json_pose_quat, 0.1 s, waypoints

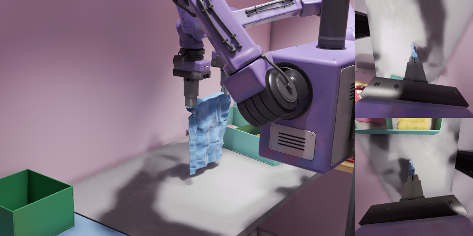R 438 -158 255, 0 0 -100, -100 -4 0, 3. L 430 32 257, 0 -1 -100, 100 5 0, 2. Base. Camera -424 1126 625, 61 -74 -29, -77 -64 2
{"right": {"position": [0.438, -0.158, 0.255], "rotation": [0.001, 0.723, -0.691, -0.002], "gripper": 0.003}, "left": {"position": [0.430, 0.032, 0.257], "rotation": [0.002, 0.687, 0.726, -0.001], "gripper": 0.002}, "base": [0.000, 0.000, 0.000]}

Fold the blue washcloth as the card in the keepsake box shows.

{"right": {"position": [0.411, -0.137, 0.260], "rotation": [-0.004, 0.701, -0.713, 0.006], "gripper": 0.005}, "left": {"position": [0.398, 0.057, 0.262], "rotation": [-0.003, 0.689, 0.724, -0.001], "gripper": 0.000}, "base": [0.000, 0.000, -0.001]}
